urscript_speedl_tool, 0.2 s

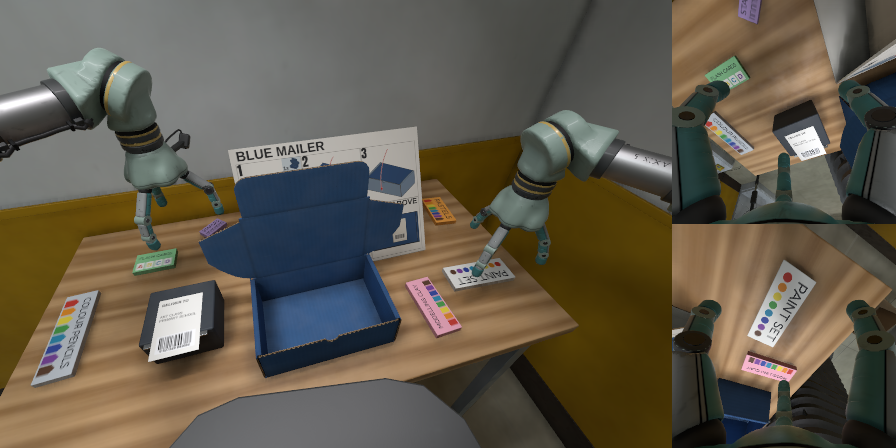R 334 439 409, 0 100 0, 21 0 -98, 142, tips 0 -82 147, 71 41 147, -71 41 147. L -305 365 427, 0 100 0, 95 0 32, 130, tips 0 73 146, 63 -37 146, -63 -37 146. Base. Camera 1324, 0 67 74, 100 0 0

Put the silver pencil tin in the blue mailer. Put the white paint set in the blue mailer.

speedl(in_tool([-0.002, -0.002, 0.009, 0.00, 0.00, 0.00]), a=5) # right
rq_move(0) # right
set_thumb([0.000, 0.010, 0.002]) # right
set_index([-0.012, -0.005, 0.005]) # right
set_middle([0.012, -0.005, 0.005]) # right
speedl(in_tool([-0.021, -0.074, 0.020, 0.00, 0.00, 0.00]), a=5) # left
rq_move(27) # left
set_thumb([0.000, -0.010, 0.000]) # left
set_index([-0.012, 0.009, 0.001]) # left
set_middle([0.011, 0.006, 0.002]) # left
set_base([0.000, 0.000, 0.00])
